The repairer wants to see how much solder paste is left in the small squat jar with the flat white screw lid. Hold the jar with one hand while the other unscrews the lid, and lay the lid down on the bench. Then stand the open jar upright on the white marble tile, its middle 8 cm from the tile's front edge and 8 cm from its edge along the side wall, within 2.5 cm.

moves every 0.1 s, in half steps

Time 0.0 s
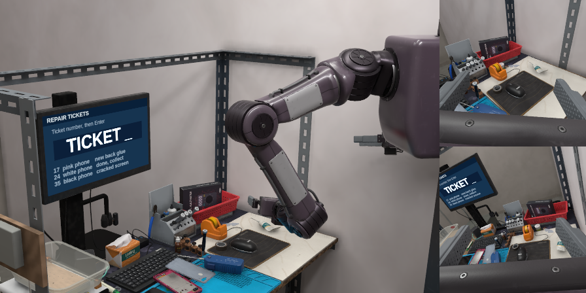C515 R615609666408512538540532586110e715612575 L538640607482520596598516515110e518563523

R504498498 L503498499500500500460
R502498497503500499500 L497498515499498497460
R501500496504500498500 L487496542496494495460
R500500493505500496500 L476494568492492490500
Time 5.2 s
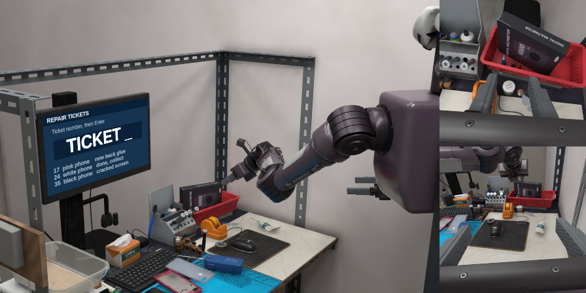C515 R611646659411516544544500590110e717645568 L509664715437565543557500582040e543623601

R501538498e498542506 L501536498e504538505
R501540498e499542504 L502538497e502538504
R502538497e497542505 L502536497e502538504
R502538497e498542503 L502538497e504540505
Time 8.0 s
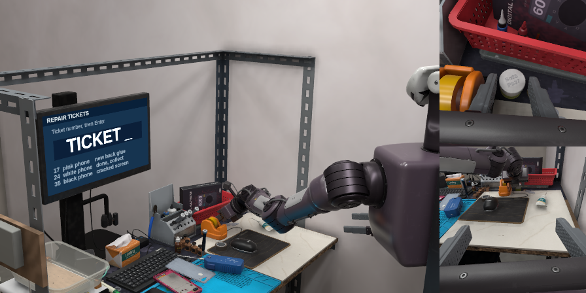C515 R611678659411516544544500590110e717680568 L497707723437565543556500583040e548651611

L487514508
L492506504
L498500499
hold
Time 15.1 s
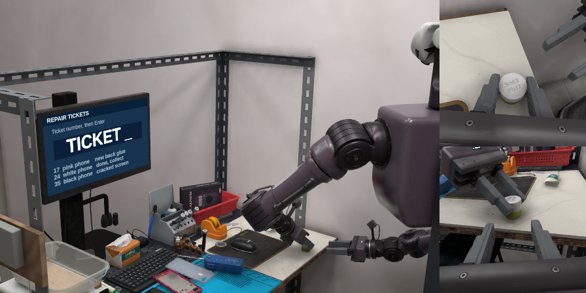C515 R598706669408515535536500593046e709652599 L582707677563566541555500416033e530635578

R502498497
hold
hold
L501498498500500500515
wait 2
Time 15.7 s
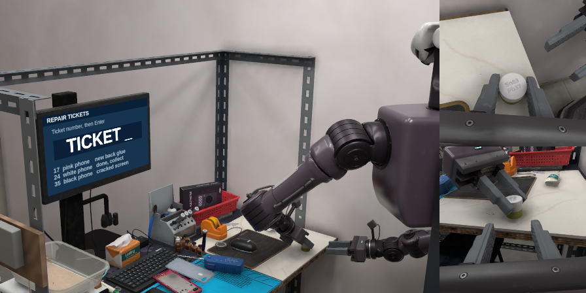C515 R598706668408515535536500593046e709652599 L582707677563566541555500416038e531635578

hold
hold
R497500501 L502498497498504511500
R492500502e489498512 L502496497497508522500
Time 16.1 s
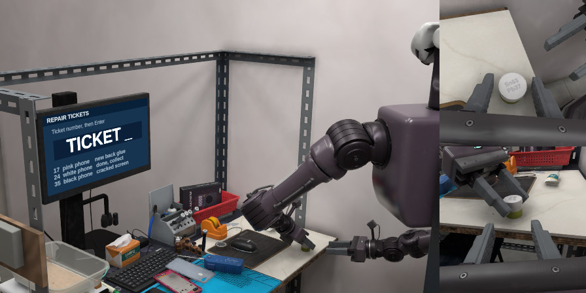C515 R598706669408515535536500593046e709652599 L582707677562568540554501416048e530635579

R487500505500502500500e487496515 L501494498494512530500
R484502506e483496518 L499492497492516538500
R482502505e480498515 L501492496489520541500
R484502506e480498515 L501492496488520543500
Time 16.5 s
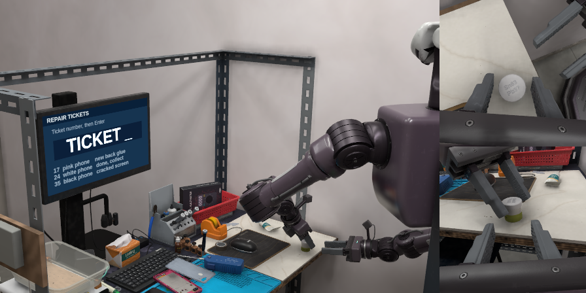C515 R594707670408515536537500593046e706652602 L582706677546584529542509410048e530631586

R484504506501500498500e479496517 L501490496487522542500
R483502508e477496516 L499488494485522540500
R481504507e475498512 L498488496483522539500e534468578
R480502508500502500500e473498511 L498488496482524538500e538454583
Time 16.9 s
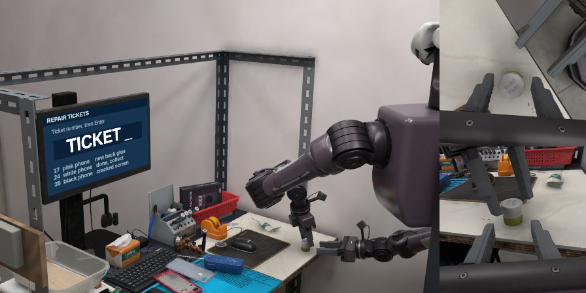C515 R590708672408516536537500593046e701651605 L581705676525596516526509404048e535626600

R474502509e467496517 L498486496481522535500e544448582
R471504512e459492521 L496486495482518531500e546452572
R460504516e444490523 L498490496489512519500e534466547
R453504516 Le514482522
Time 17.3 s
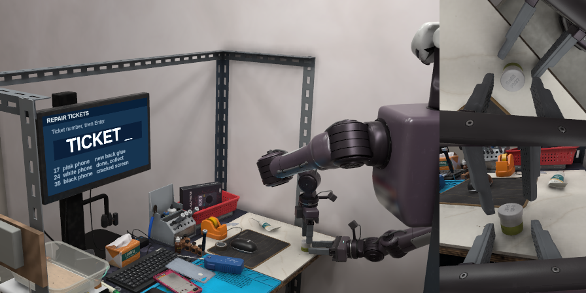C515 R583709675408516537537500593046e693650609 L581702676501600501509501400048e543616614

R467500509
L499498497500500500500
hold
R504498498
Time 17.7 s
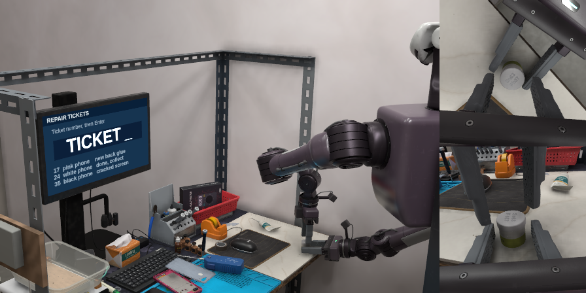C515 R578709677408516537537500593046e688649610 L580702676500600500508500400048e543616615

hold
hold
hold
R499496497
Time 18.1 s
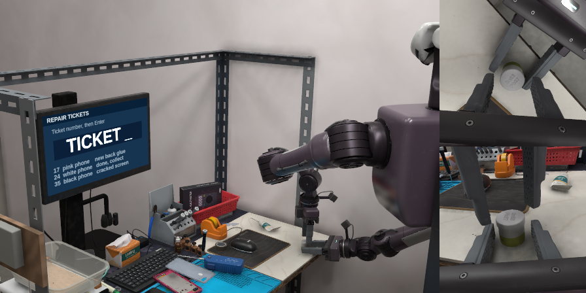C515 R578710677408516537537500593046e687649610 L580702676500600500508500400048e543616615

L501498496
hold
hold
hold
R501498498500500500460 L503498499500500500476
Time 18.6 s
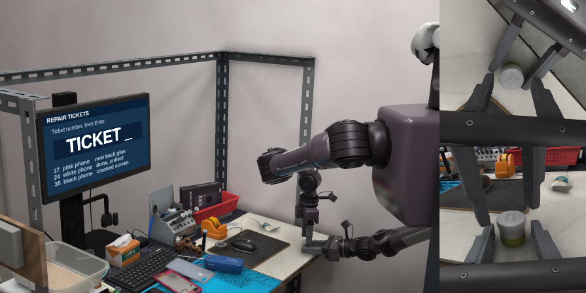C515 R578709677408516537537500593046e687649610 L580702676500600500508500400048e543616615

R501498498500500500460
R501498498500500500460
R503498499500500500460
R503496499500500500469
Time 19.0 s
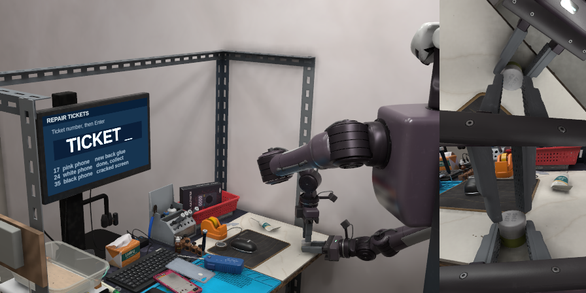C515 R578710677408516537537500593031e687649610 L580702676500600500508500400024e543616615

hold
L501500498
R502498497 L501506498
L501506498499500502500e509494508
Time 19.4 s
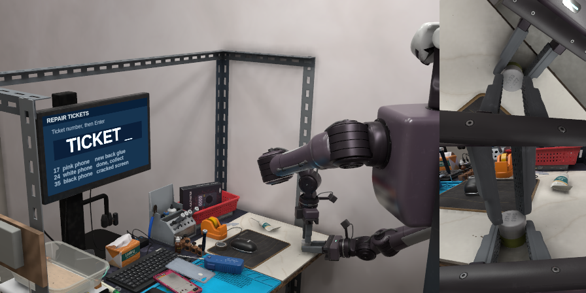C515 R578709677408516537537500593031e687649610 L580703676500600500508500400024e543616615

R501500498 L501502498
R501498498
hold
hold
hold
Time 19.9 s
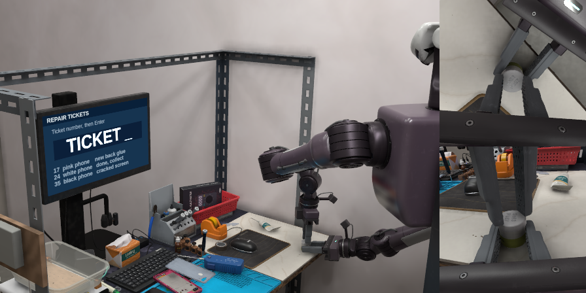C515 R578710677408516537537500593031e687649610 L580703676500600500508500400024e544615616

L502504497
L502510497
L501512498
L501518498
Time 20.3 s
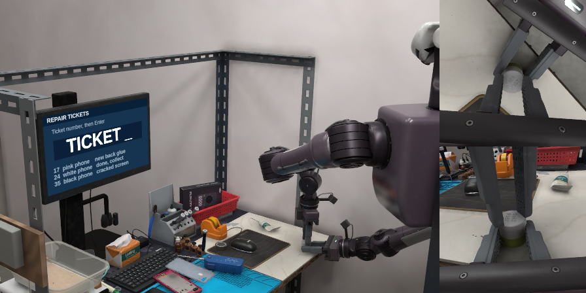C515 R578710677408516537537500593031e687649610 L580704676500600500508500400024e544615616

L499524497
L499528497500496500500
L499530497500482500500
L499532497500466500500
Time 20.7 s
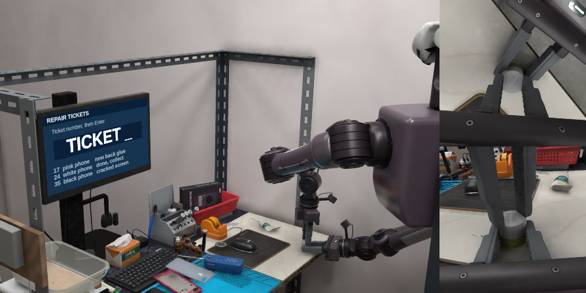C515 R578710677408516536537500593031e686649611 L580704676500600500516500401024e544615616

L499532497500450500500
L499532497500438500500
L501532496500434500500
L501532496500440500500
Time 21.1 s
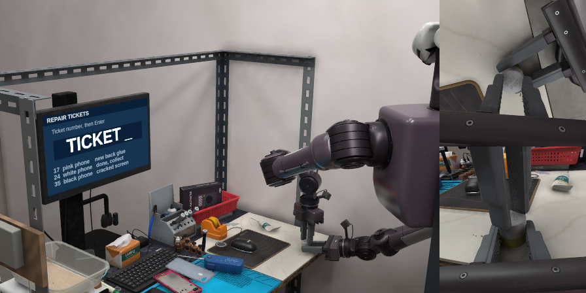C515 R578710677408516536537500593031e686649611 L580704676500600500555500417024e545617615

L501534496500462500500
L501534496500484500500
hold
hold
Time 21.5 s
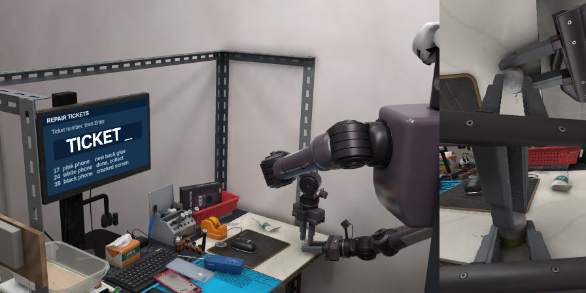C515 R578710677408516537537500593031e686649611 L580704676500600500564500423024e545618615

L501498498e498492503
L501494496e494484506
hold
R503498495
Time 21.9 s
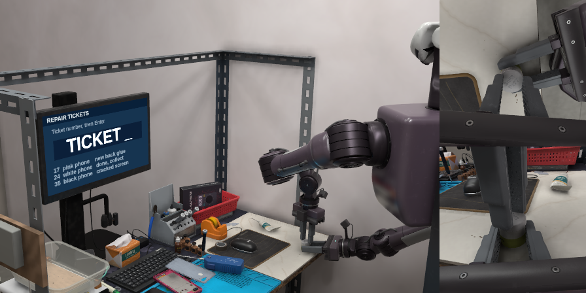C515 R578710677408516537537500593031e687649610 L580704676500600500564500424024e544616615

hold
R502498497
L503498499500500500518
L503498499
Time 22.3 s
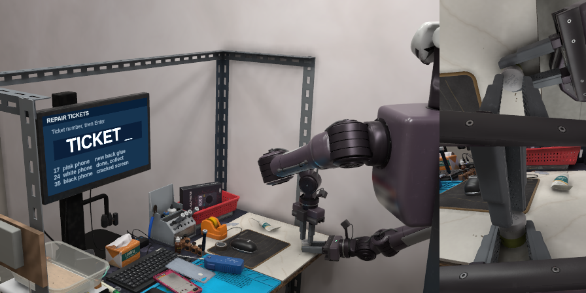C515 R578710677408516537537500593031e687649610 L580703676500600500565500424024e544616615

R501498498
hold
hold
hold
L501500498
